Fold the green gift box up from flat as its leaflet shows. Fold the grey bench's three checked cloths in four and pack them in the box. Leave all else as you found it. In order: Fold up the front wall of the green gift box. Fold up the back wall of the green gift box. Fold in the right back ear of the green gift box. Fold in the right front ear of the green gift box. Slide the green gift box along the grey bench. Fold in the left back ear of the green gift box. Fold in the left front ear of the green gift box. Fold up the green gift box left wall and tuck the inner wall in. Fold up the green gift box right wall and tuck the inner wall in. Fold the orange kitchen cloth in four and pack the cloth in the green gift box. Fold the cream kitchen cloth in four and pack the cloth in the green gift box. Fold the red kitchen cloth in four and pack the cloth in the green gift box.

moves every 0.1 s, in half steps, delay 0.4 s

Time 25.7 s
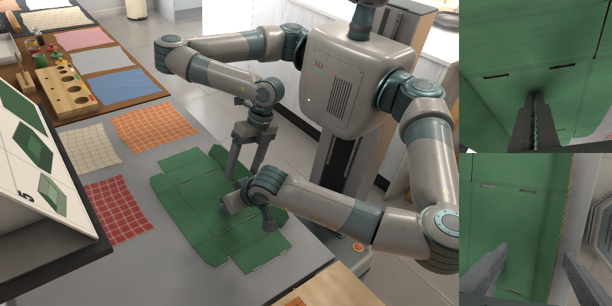C539 R515679442478597485580526554090e461612503 L504689419467581548417499444004e602628350

R471490484
R470492481
R470494481
R472496482
R472498482
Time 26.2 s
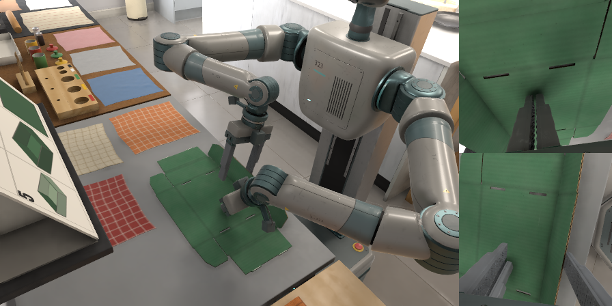C539 R510677440479597485580526555090e460611505 L504689419467581548417499444004e602628350

R472502482
R472506482
R472510482
R472514482
R473518484
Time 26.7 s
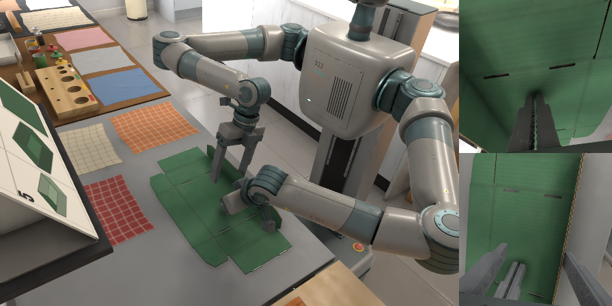C539 R504676436479597486580526555090e460611506 L504689419467581548417499444004e602628350

R477520485e500510500
R480522488e500510500
R486520492e500508500
R489518495
hold
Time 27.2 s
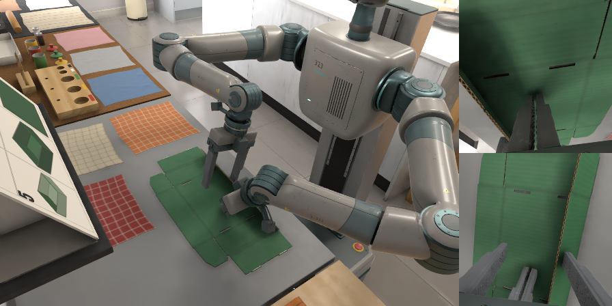C539 R499678432479597486580525555090e459613507 L504689419467581548417499444004e602628350

hold
R494512498
hold
hold
hold
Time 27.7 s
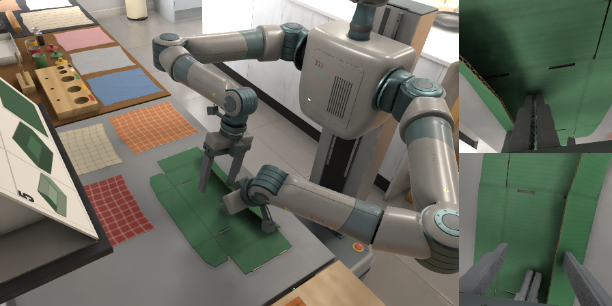C539 R497680431480597486580524555090e459613507 L504689419467581548417499444004e602628350

hold
hold
hold
hold
hold
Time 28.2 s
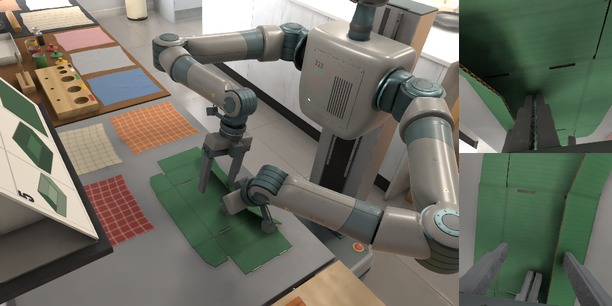C539 R497681431480597486580525555090e459614507 L504689419467581548417499444004e602628350

R501498502
R509486506
R517472513
R524460517
R528450520
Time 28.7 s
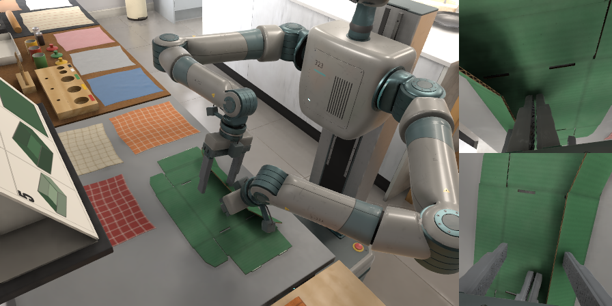C539 R497681431480597486580525555090e459614507 L504689419467581548417499444004e602628350

R528448518
R509452505501500498500
R487462488504500495500
R466480472508500488500
R456498465511500484500
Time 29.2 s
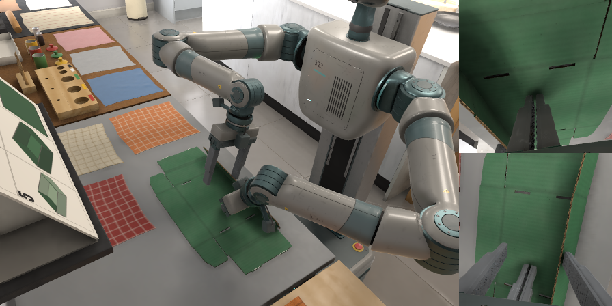C539 R501674433479597485580526554090e459610507 L504689419467581548417500444004e602628350

R450512462514500481500
R448520461514500481500
R447526461512500480500
R447528461511500482500
R450532463511500482500
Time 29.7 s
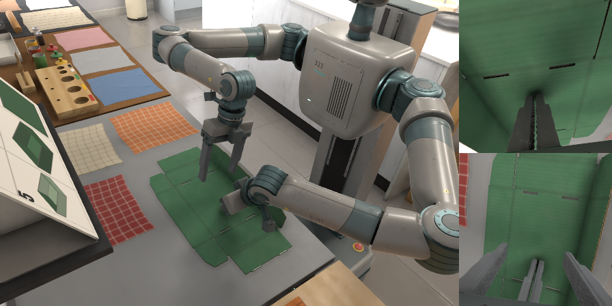C539 R496669429485598490581518555090e460607507 L504689419467581548417500444004e602628350

R453532466511500482500
R459538468508500488500
R460542471
R465548476
R470548479e509524482
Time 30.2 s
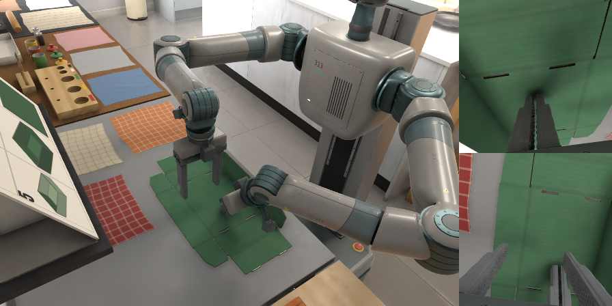C539 R485674421500600500583500556090e461613503 L504689419467581548417500444004e602628350

R477544485e506518485
R482536489
R491522494
hold
hold
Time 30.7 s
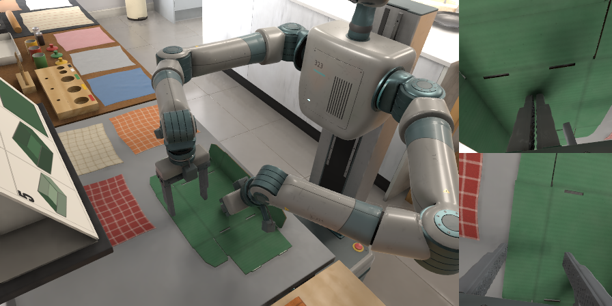C539 R478684415505600503582495556090e464619498 L504689419467581548417500444004e602628350

R499500502
hold
hold
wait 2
R501500502
R501502502
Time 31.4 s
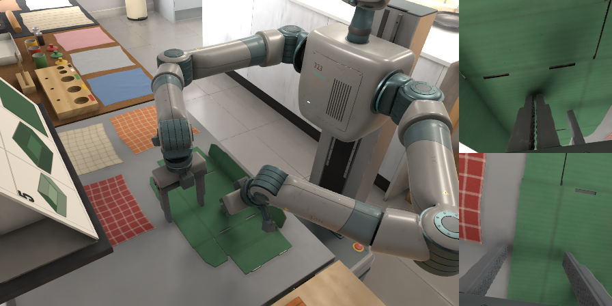C539 R476688413504600502582495556090e464621497 L504689419467581548417499444004e602629350

R501504502
R499506502
R499506502
R499506502
R501506502
R501506502
hold
R501504502
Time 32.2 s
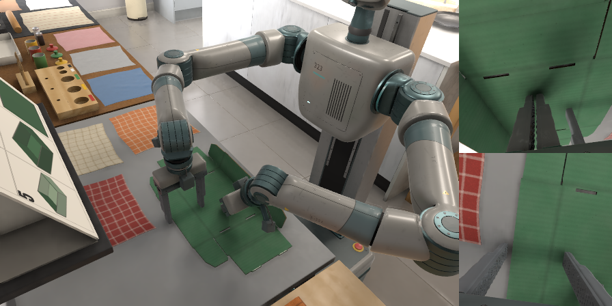C539 R476689414504600502582495556090e464621497 L504689419467581548417499444004e602629350

R501506502
R501506502
R499506502
R499500502
hold
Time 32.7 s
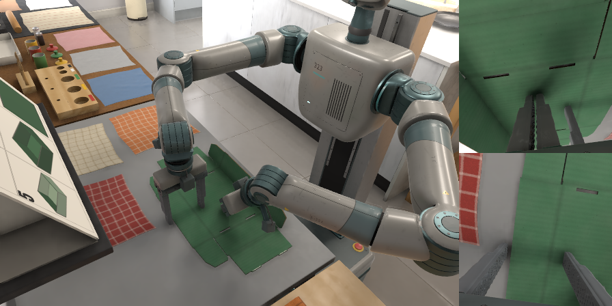C539 R476690414504600502582495556090e464622497 L504689419467581548417499444004e602629350

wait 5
R501498502
R503498503
R505498505
R505498505
R505498505
R505500505502500499500
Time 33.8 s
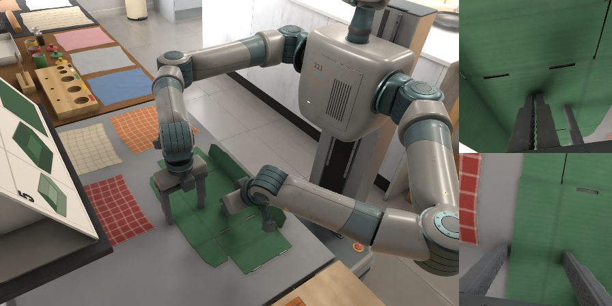C539 R476691414504600502582495556090e464622497 L504689419467581548417499444004e602629350

R505500505
R507500506
R507498506
R509498506
R499498502
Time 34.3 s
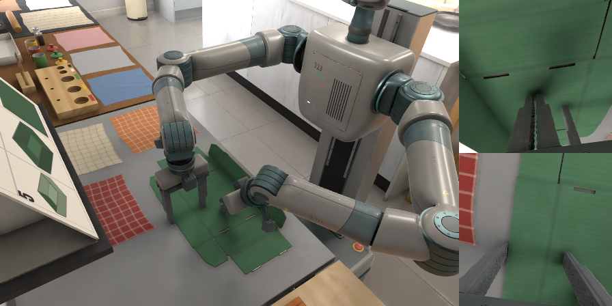C539 R477690414504600503583495556090e464622497 L504689419467581548417499444004e602629350

hold
L499514502
hold
hold
hold
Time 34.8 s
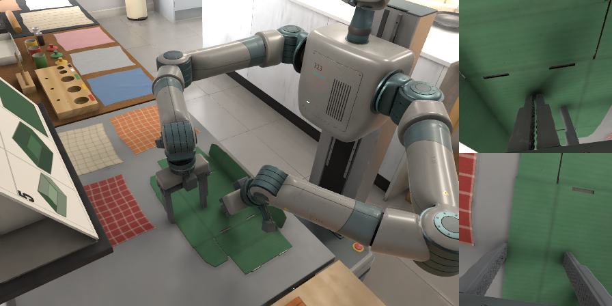C539 R478690415504600503583495556091e464622497 L504689419467581548417500444004e602628350

R503500503
R505502504498502499500
hold
R507500504
hold
hold
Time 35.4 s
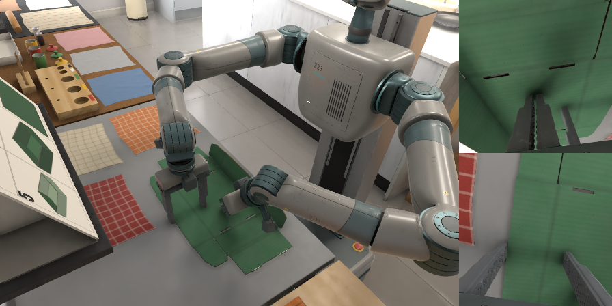C539 R478690415504600503583494556090e464622497 L504689419467581548417500444004e602629350

R505496505
R505494505
R505490505
R507488506
R507486506
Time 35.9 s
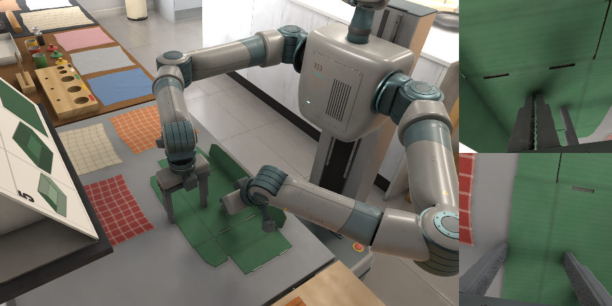C539 R478691415504600502583495555091e464623498 L504689419468581548417500444004e602628350

R507484506
R507482506 L499512502
R509480506
R509480506
R507480506
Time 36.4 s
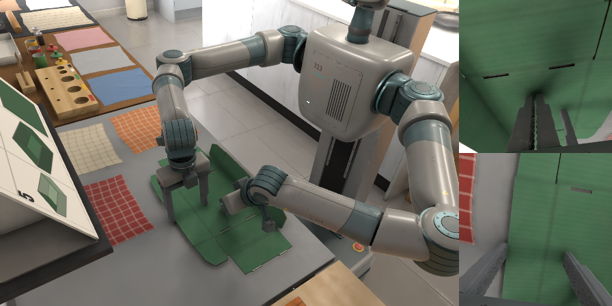C539 R478689415504600502583495555091e463622498 L504689419468581548417500444004e602628350

R505480505 L499514502
R507480506
R508480508
R510482509
R510484509
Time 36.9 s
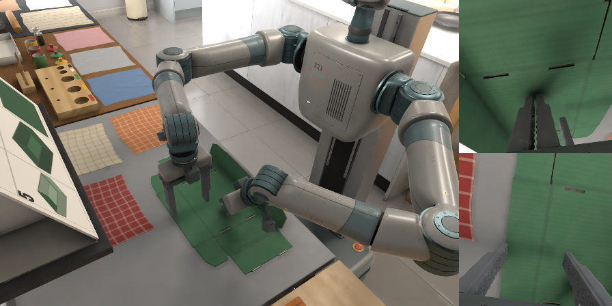C539 R480685416505600503583495556090e463620498 L504689419467582548417500444004e602628350

R508486508
R507490506
hold
hold
hold
